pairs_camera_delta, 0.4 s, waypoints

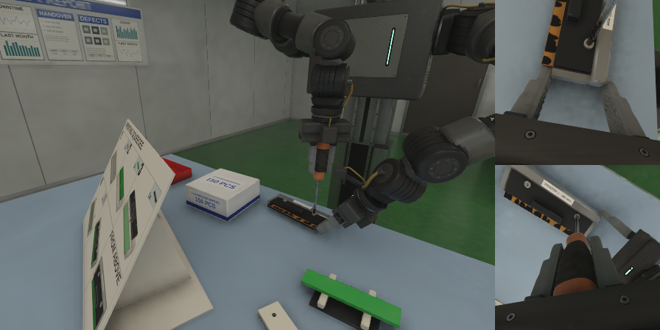R 181 8 632, 0 93 36, 100 0 0, 29. L 210 151 648, -42 57 70, 73 -24 64, 58. Base. Camera 392, 0 -93 -36

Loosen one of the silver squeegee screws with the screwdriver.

R: position x=-1 y=+3 z=+3 rotation rx=+0.1 ry=-42.8 rz=-16.8 grip=-29 | L: position x=+0 y=+0 z=+0 rotation rx=+0.0 ry=+0.1 rz=+0.0 grip=-10 | base forward=+0 left=+0 turn_left=+0.0
